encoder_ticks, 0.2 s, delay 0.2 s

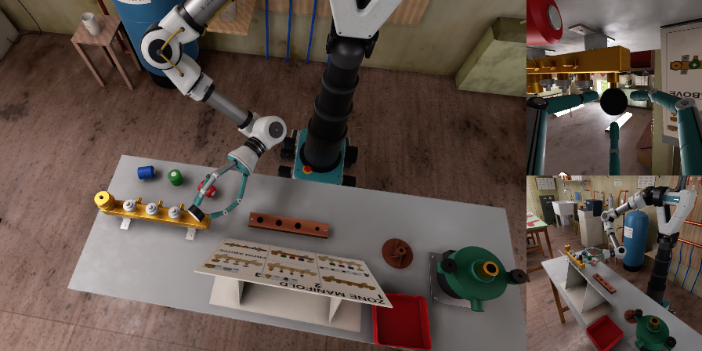R joints 49 51 -116 106 -36 -103 75, 538 -338 119, 87 -48 -10, 46 72 52, 56, tips 0 -34 199, 30 18 200, -29 17 200. Torso joints 466. Base. Camera 825 -108 947, -44 -9 -89, -18 98 -2
2600,2628,728,3257,1643,873,2899,56,0,-34,199,30,18,200,-29,17,200,466,0,0,2048

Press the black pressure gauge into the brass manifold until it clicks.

2642,2677,734,3395,1741,900,2796,50,0,-29,199,25,15,200,-25,14,200,467,0,0,2048
